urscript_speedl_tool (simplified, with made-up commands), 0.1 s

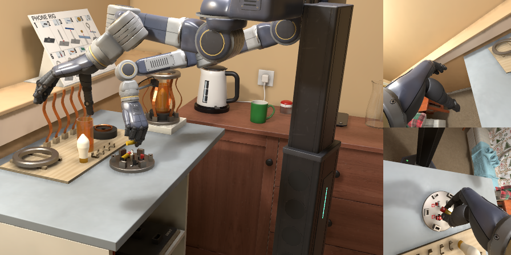R -165 558 1485, -18 96 23, 53 29 -80, 1, tips 15 36 124, 16 59 126, 6 45 65, -10 43 57, -22 41 52. L -283 315 1071, -20 98 2, 97 20 -10, 96, tips 15 12 123, 21 -106 124, 4 -106 125, -13 -107 122, -28 -104 102. Base. Camera 637, 1 32 95, 100 -4 0

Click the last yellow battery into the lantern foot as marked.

right: speedl(in_tool([0.004, 0.057, 0.008, 0.12, -0.43, -1.21]), a=5)
right: rq_move(255)
right: set_thumb([0.000, 0.000, 0.000])
right: set_index([0.000, 0.000, 0.000])
right: set_middle([0.000, 0.000, 0.000])
right: set_ring([0.000, 0.000, 0.000])
right: set_little([0.000, 0.000, 0.000])
left: speedl(in_tool([0.000, 0.000, 0.000, 0.00, 0.00, 0.00]), a=5)
left: rq_move(0)
left: set_thumb([0.000, 0.000, 0.000])
left: set_index([0.000, 0.000, 0.000])
left: set_middle([0.000, 0.000, 0.000])
left: set_ring([0.000, 0.000, 0.000])
left: set_little([0.000, 0.000, 0.000])
set_base([0.000, 0.000, 0.00])
